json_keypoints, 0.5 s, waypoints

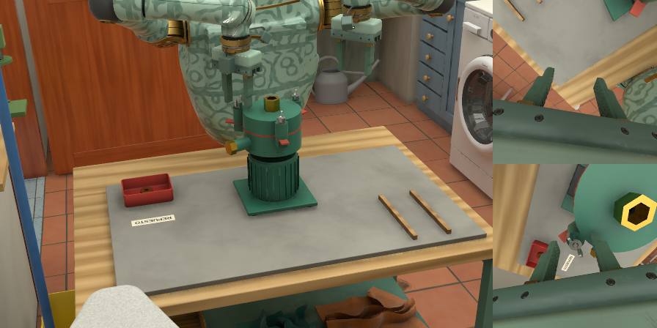R 448 -125 259, 0 -1 -100, 79 61 -1, 48. L 429 170 295, -1 0 -100, -76 -65 1, 60. Base. Camera 1910 -436 836, -87 19 -45, 24 97 -4
{"right": {"points": [448.6, -124.2, 378.6, 421.5, -145.6, 258.8, 475.1, -104.1, 258.5]}, "left": {"points": [430.7, 169.3, 415.4, 399.1, 143.5, 295.7, 459.7, 195.5, 295.1]}, "base": [0.0, 0.0, 0.000]}

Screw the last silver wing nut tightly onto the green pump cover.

{"right": {"points": [450.0, -124.4, 378.8, 445.0, -141.0, 258.9, 453.1, -108.6, 258.8]}, "left": {"points": [430.6, 169.0, 415.5, 399.1, 143.3, 295.7, 459.7, 195.2, 295.2]}, "base": [0.0, 0.1, 0.000]}
